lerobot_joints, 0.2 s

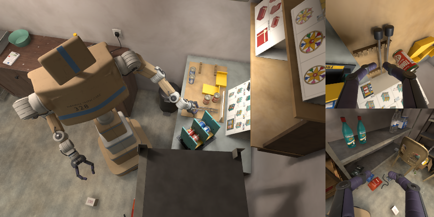R joints -35 0 2 112 -9 -19 85, 334 -250 990, 85 11 -52, 17 -98 6, 40, tips 0 -29 146, 0 28 147. L joints -9 33 0 69 11 -54 -51, 259 659 888, 11 61 -78, -68 62 38, 14, tips 0 15 146, 0 -15 147. Torso joints 741. Base. Camera 721 95 2306, -38 21 -90, 50 87 -1
{"right_j1.pos": -34.6, "right_j2.pos": -0.1, "right_j3.pos": 1.7, "right_j4.pos": 112.0, "right_j5.pos": -8.7, "right_j6.pos": -18.7, "right_j7.pos": 85.0, "right_grip.pos": 31, "right_thumb_x.pos": 0.0, "right_thumb_y.pos": -28.7, "right_thumb_z.pos": 145.8, "right_index_x.pos": 0.0, "right_index_y.pos": 27.6, "right_index_z.pos": 146.6, "left_j1.pos": -8.8, "left_j2.pos": 32.6, "left_j3.pos": -0.2, "left_j4.pos": 68.6, "left_j5.pos": 10.6, "left_j6.pos": -54.5, "left_j7.pos": -50.9, "left_grip.pos": 11, "left_thumb_x.pos": 0.0, "left_thumb_y.pos": 15.3, "left_thumb_z.pos": 146.0, "left_index_x.pos": 0.0, "left_index_y.pos": -14.9, "left_index_z.pos": 146.6, "t1.pos": 740.8, "forward.pos": 0.0, "left.pos": 0.0, "turn_left.pos": 0.0}

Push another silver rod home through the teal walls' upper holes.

{"right_j1.pos": -34.6, "right_j2.pos": -0.1, "right_j3.pos": 1.7, "right_j4.pos": 111.9, "right_j5.pos": -8.7, "right_j6.pos": -18.7, "right_j7.pos": 85.0, "right_grip.pos": 32, "right_thumb_x.pos": 0.0, "right_thumb_y.pos": -28.1, "right_thumb_z.pos": 145.9, "right_index_x.pos": 0.0, "right_index_y.pos": 28.1, "right_index_z.pos": 146.1, "left_j1.pos": -8.1, "left_j2.pos": 32.3, "left_j3.pos": 0.7, "left_j4.pos": 67.6, "left_j5.pos": 10.1, "left_j6.pos": -54.5, "left_j7.pos": -50.5, "left_grip.pos": 11, "left_thumb_x.pos": 0.0, "left_thumb_y.pos": 15.4, "left_thumb_z.pos": 146.1, "left_index_x.pos": 0.0, "left_index_y.pos": -14.7, "left_index_z.pos": 146.8, "t1.pos": 740.8, "forward.pos": -0.1, "left.pos": -0.2, "turn_left.pos": 0.0}
